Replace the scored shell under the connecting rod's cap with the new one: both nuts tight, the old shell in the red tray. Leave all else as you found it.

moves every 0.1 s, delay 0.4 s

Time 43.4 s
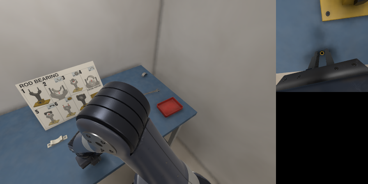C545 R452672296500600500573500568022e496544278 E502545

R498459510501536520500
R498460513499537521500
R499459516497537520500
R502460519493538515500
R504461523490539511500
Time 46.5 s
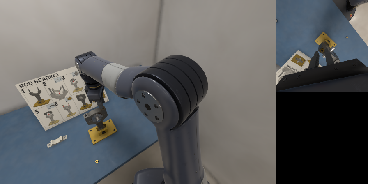C545 R460619343500600500505500400022e517537285 E502545

R501500500
R501499500500500500484
hold
hold
hold
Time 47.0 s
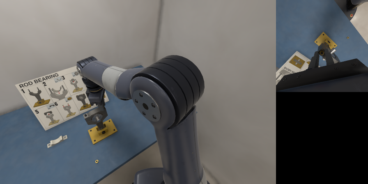C545 R460622343500600500505500400022e517537286 E502545

hold
hold
R501500499500492500500
R501500499500482500500
R501500499500466500500
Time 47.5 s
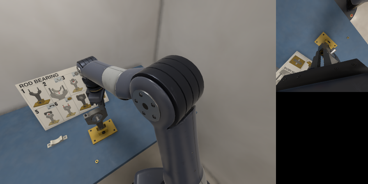C545 R460622343500600500505500400012e517537286 E502545

R501500499499453501500
R501500499499446501500
R501500499499445500500
R501500499499445500500
R501499499499446501500
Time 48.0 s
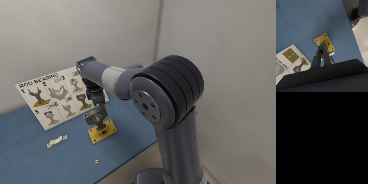C545 R460622343500600500541500409012e517537286 E502545

R501499499499446501500
R501499499500446500500
R501500499500445500500
R501500499499445501500
R501500499499446501500
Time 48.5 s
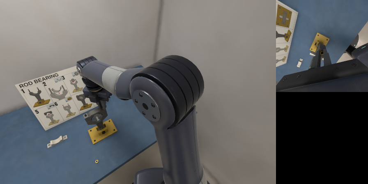C545 R460622343500600500599500487012e517537286 E502545

R501500499499446500500
R501499499500446500500
R501499499500445501500
R501499499499445501500
R501499499499446500500
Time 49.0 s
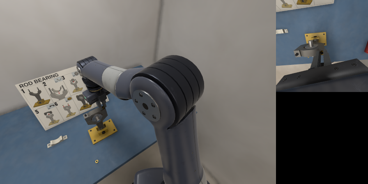C545 R460622343500600500564500577012e517537286 E502545

R501499499499446500500
R501499499499446501500
R501499499499445501500
R501500500500446501500
R501500500500446501500
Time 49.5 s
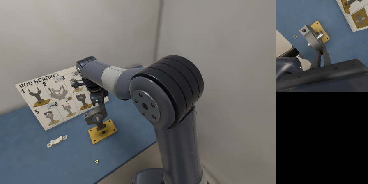C545 R460622343500600500467500595012e517537286 E502545

R501500500500446501500
R501500500499446500500
R501500499499448500500
R501500499500457501500
R501500499500469501510
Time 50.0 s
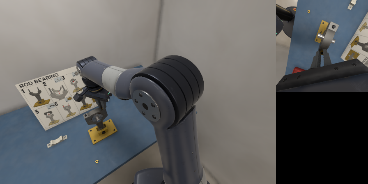C545 R460622343500600500402500521012e517537286 E502545

R501500500500484501509
hold
R501498500500500500500
R501498499500502500500
R501499499500513500500
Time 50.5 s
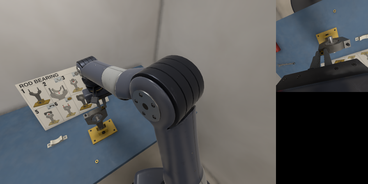C545 R460622343500600500415500447019e517537286 E502545

R501500499500527500500
R501500500500540500500
R501499500500548500500
R501499499501552499500
R501499499501553499500
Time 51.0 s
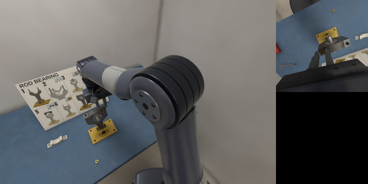C545 R460622343500600500410500457021e517537286 E502545

R501500499500554500500
R501499500500553500500
R501499500500553500500
R501499499501553500500
R501500499501553499500
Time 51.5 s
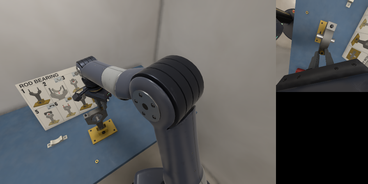C545 R460622343500600500411500546021e517537286 E502545

R501499499500554499500
R501499500500554500500
R502499500500553500500
R501500499500552500500
R501500500501553500500
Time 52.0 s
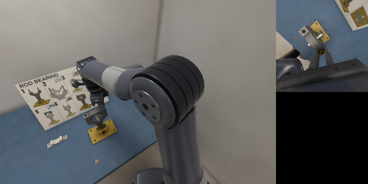C545 R460622343500600500490500599021e517537286 E502545

R501499500501554499500
R501499499500553500500
R501500499500553500500
R501499499500553500500
R501499500501553500500
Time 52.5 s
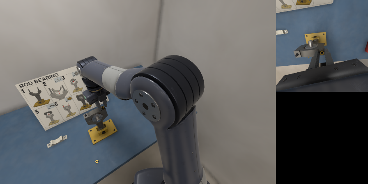C545 R460622343500600500579500562021e517537286 E502545

R501499500501552500500
R501499499500553500500
R501499499500554500500
R501500500500553499500
R501500500500552499500
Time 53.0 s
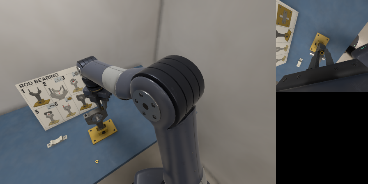C545 R460622343500600500595500469021e517537286 E502545

R501500499501542500500
R501499499501530500488
R501499499500518500500
R501499500500507500500
hold
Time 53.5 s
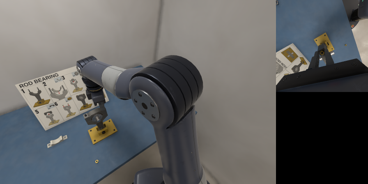C545 R460622343500600500528500404021e517537286 E502545

hold
R501499499500487500496
R501499499500472500500
R501499499500459500500
R501499500499451501500
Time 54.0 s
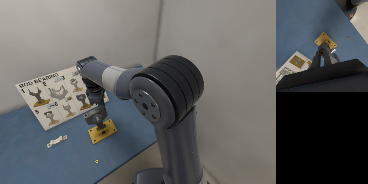C545 R460622343500600500505500400012e517537286 E502545

R501499500499448501500
R501499500500446500500
R501499500500446500500
R501499500499446501500
R501499500499447501500
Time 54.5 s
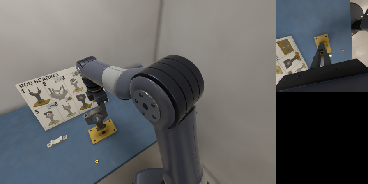C545 R460622343500600500566500424012e517537286 E502545

R501499500500447501500
R501499500500446501500
R501499500500447500500
R501499500500448500500
R501499500500446501500
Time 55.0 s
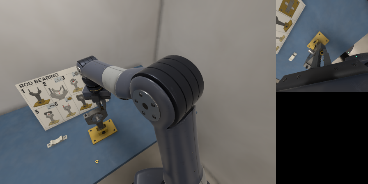C545 R460622343500600500599500514012e517537286 E502545

R501499500500446501500
R501499500499446501500
R501499500499447500500
R501499499500447501500
R500499499500447501500
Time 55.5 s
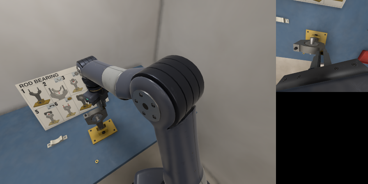C545 R460622343500600500541500591012e517537286 E502545

R500499499500446501500
R501499499500446500500
R501499499499447500500
R501499499499447501500
R501499499499447501500
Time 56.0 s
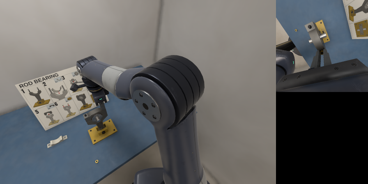C545 R460622343500600500445500584012e517537286 E502545

R501499499500447501500
R501499499500449501500
R501499499500458500500
R501499499500470500510
R501500499500483500509
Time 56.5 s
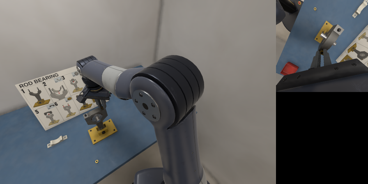C545 R460622343500600500400500500012e517537286 E502545

hold
hold
R501499500500503500500
R501499500500514500500
R501499500500527500500
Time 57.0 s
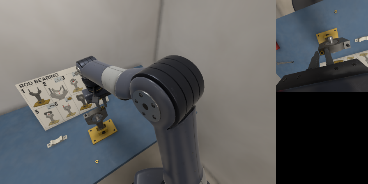C545 R460622343500600500417501445021e517537286 E502545

R501499499500539500500
R501499499500549500500
R501499499500553500500
R501500500501553500500
R501500500501553499500
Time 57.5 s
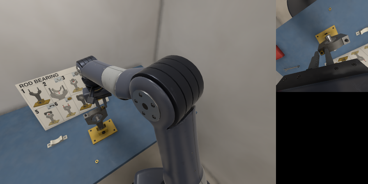C545 R460622343500600500405500470021e517537286 E502545

R501499499500552499500
R501499499500552500500
R502499499501554500500
R501499500501554500500
R501499500500554500500
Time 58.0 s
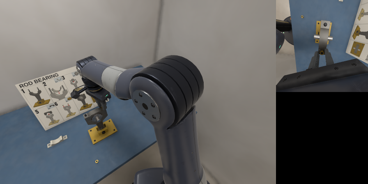C545 R460622343500600500422500562021e517537286 E502545

R501500500500553500500
R501500499500553499500
R501499499500553499500
R501499499501553500500
R501499499501552500500
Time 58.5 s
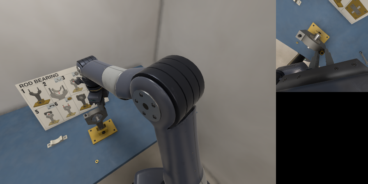C545 R460622343500600500510500599021e517537286 E502545

R501499499500553500500
R501500500500553500500
R501500500501554500500
R501499500501553500500
R501499499500553500500
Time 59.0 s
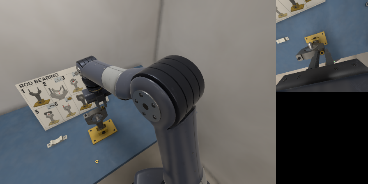C545 R460622343500600500589500546021e517537286 E502545

R501499499500553500500
R501499500500553499500
R501499500500553499500
R501500500501552500500
R501500499501542500500
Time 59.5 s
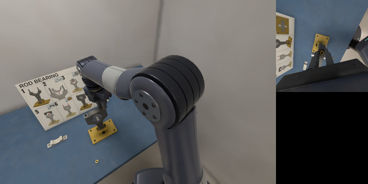C545 R460622343500600500587500450021e517537286 E502545

R501499499500530500488
R501499499500518500500
R501499499500507500500
hold
hold
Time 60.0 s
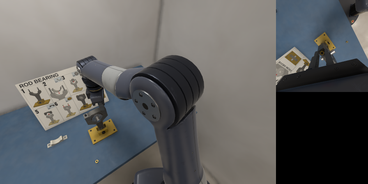C545 R460622343500600500516500401021e517537286 E502545

R501499499500500500496
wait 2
R501499500500486500500
R501499500500472500500
R501499500500459501500
R501499499500451501500
R501499500500448501500
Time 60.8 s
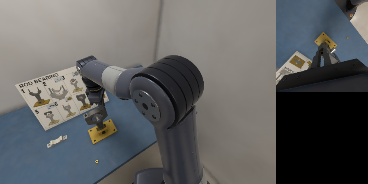C545 R460622343500600500505500400012e517537286 E502545

R501499500499447500500
R501499500499446500500
R501499500500448501500
R501499500500447501500
R501499500500447500500
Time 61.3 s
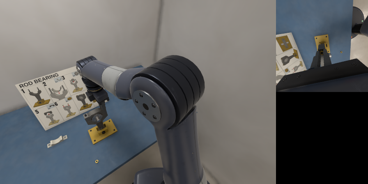C545 R460622343500600500573500431012e517537286 E502545

R501499500499447500500
R501499500499446501500
R501499500500447501500
R501499500500447501500
R501499500500447500500
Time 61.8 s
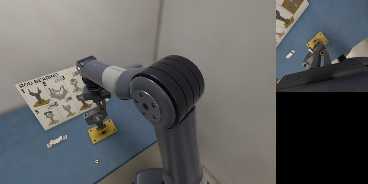C545 R460622343500600500597500524012e517537286 E502545

R501499500500447500500
R501499500500447501500
R501499499499447501500
R501499499499446501500
R501499499500447501500
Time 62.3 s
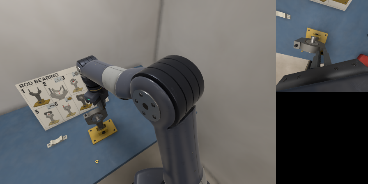C545 R460622343500600500532500595012e517537286 E502545

R501499499500448501500
R501499499500446500500
R501499499500447500500
R501499499499447501500
R501499499499446501500
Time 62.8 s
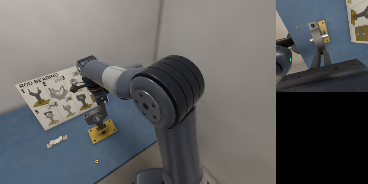C545 R460622343500600500438500579012e517537286 E502545

R501499499500449500500
R501499499500458500500
R501500499499469501510
R501500499499483501509
hold
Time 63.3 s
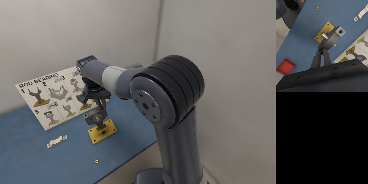C545 R460622343500600500401500490012e517537286 E502545

hold
R501499500500503500500
R501499500501514500500
R501499500501527500500
R501499499500539500500
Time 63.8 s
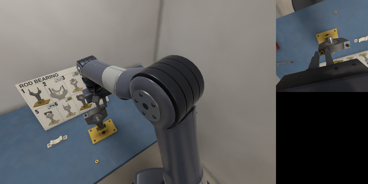C545 R460622343500600500416500445021e517537286 E502545

R501499499500549499500
R501499499500552499500
R501499500501554500500
R501500500501553500500
R501500499500553500500
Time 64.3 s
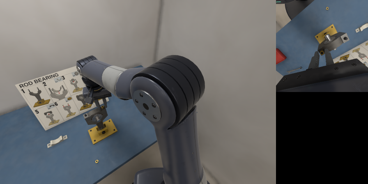C545 R460622343500600500402500479021e517537286 E502545

R501499499500554500500
R502499500500553499500
R501499500500552499500
R501500499501552500500
R501500499501553500500
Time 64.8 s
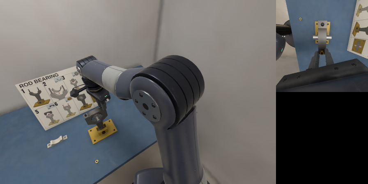C545 R460622343500600500429500570021e517537286 E502545

R501499499500553500500
R501499500500553500500
R501499500500554500500
R501499499500553500500
R501499499500553499500
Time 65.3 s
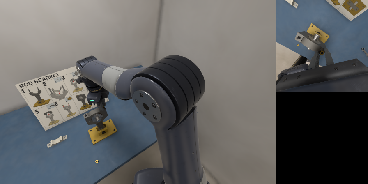C545 R460622343500600500520500598021e517537286 E502545

R501499499501553499500
R501500500501553500500
R501500500501553500500
R501499500500553500500
R501499499500554500500
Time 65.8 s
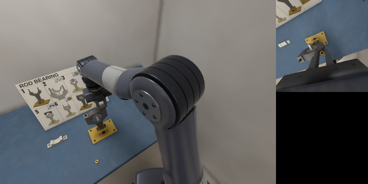C545 R460622343500600500593500536021e517537286 E502545

R501499499500553500500
R501499499501553500500
R501500500501551500500
R501500500500542500500
R501499500500531500488
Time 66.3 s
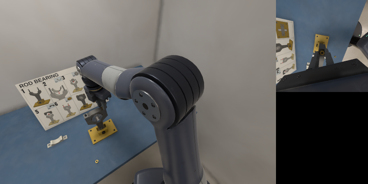C545 R460622343500600500581500442021e517537286 E502545

R501499499500518500500
R501499499500507500500
hold
hold
R501499499500487500496
